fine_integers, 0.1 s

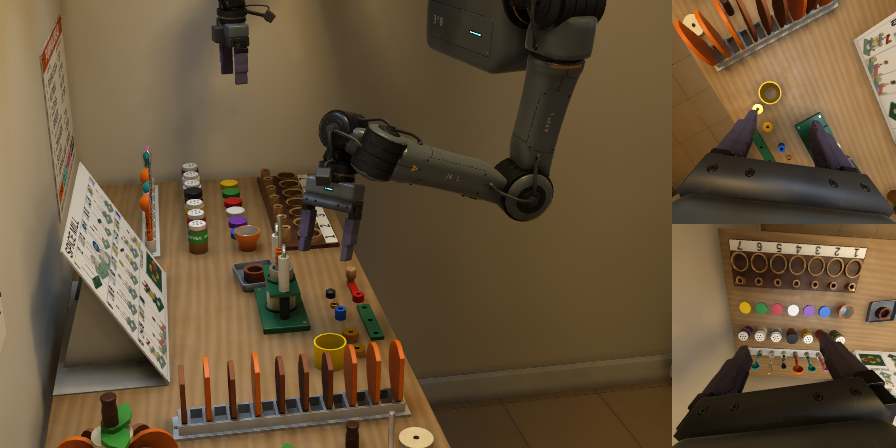R 361 -534 344, 0 0 -100, 0 100 0, 94. L 429 153 198, 24 19 -95, 62 -79 1, 72. Base. Camera 1014 1463 868, -38 -83 -40, -91 41 1
36106,-53450,34432,3,31412,1,9400,42923,15297,19791,-28470,-9830,-4498,7184,0,0,0

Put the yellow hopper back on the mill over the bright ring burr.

36094,-53435,34424,3,31417,4,9400,43641,17780,18412,-27821,-11987,-3509,7184,2,5,0
